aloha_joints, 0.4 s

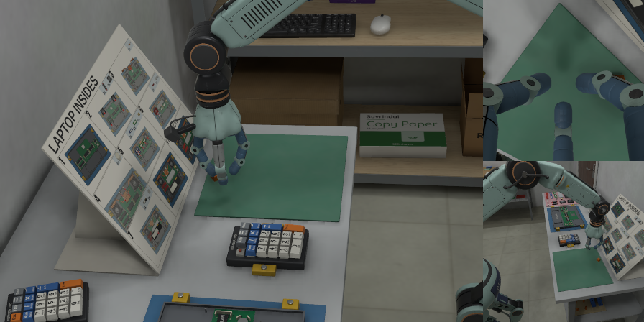R joints -6 45 75 4 55 85, 589 76 66, -2 7 -100, 14 -99 -7, 26, tips 0 -22 146, 18 11 147, -18 10 147. Torso joints 290. Base. Camera 338 1250 960, 14 -80 -59, -99 -12 -8
[-0.097, 0.779, 1.304, 0.071, 0.953, 1.486, 0.19, 0.000, -0.022, 0.146, 0.018, 0.011, 0.147, -0.018, 0.010, 0.147, 0.290, 0.000, 0.000, 0.000]

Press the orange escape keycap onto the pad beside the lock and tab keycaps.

[-0.029, 0.871, 1.193, -0.002, 0.966, 1.751, 0.18, 0.000, -0.021, 0.146, 0.019, 0.011, 0.147, -0.018, 0.010, 0.146, 0.290, 0.000, 0.000, 0.000]
